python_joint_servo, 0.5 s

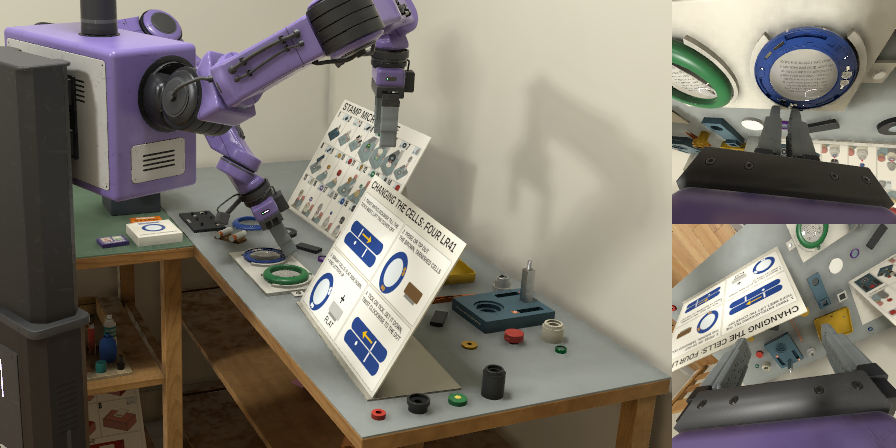R joints 165 58 24 115 90 99 -134, 431 -322 337, 0 0 -100, 68 73 0, 94. L joints 98 8 47 103 35 43 -102, 464 -45 36, 40 -30 -86, 59 80 0, 13. Torso joints 789. Base. Camera -912 -1469 742, 69 65 -31, 69 -72 4
right.servo_j([2.873, 1.018, 0.419, 2.002, 1.568, 1.730, -2.339])
right.gripper.move(0.094)
left.servo_j([1.710, 0.134, 0.813, 1.791, 0.604, 0.751, -1.787])
left.gripper.move(0.013)
torso.move(0.789)
base.move(0.000, 0.000, 0.000)

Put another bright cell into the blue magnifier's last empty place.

left.servo_j([1.710, 0.134, 0.813, 1.804, 0.590, 0.763, -1.776])
